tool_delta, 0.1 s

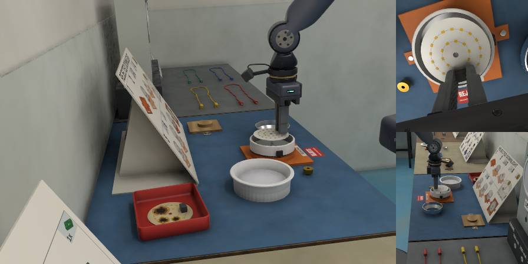R 194 330 922, 0 100 0, -15 0 99, 15. Base. Camera 1225, -2 34 94, 100 5 0

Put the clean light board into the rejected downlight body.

R498495506500500501485 B500500500
